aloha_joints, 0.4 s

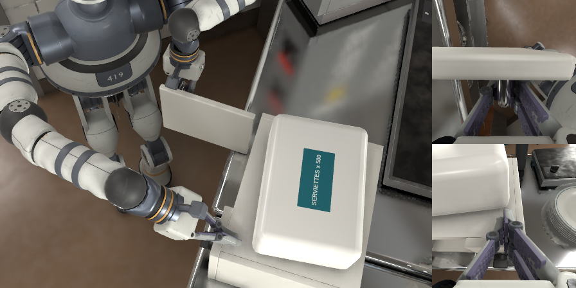R joints 121 5 79 40 128 51 -17, 620 59 1097, 49 63 -60, 76 -65 -7, 0. L joints 152 44 72 135 -52 -77 -142, 229 129 991, 6 -6 -100, -69 -73 0, 14. Torso joints 437. Camera 850 -107 2024, -40 22 -89, 41 91 3
[2.651, 0.774, 1.253, 2.354, -0.913, -1.341, -2.476, 0.11, 2.110, 0.086, 1.384, 0.707, 2.242, 0.883, -0.290, 0.00, 0.437]

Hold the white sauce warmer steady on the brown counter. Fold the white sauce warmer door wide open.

[2.599, 0.929, 1.352, 2.421, -0.901, -1.478, -2.681, 0.00, 2.109, 0.083, 1.382, 0.705, 2.241, 0.886, -0.288, 0.00, 0.436]
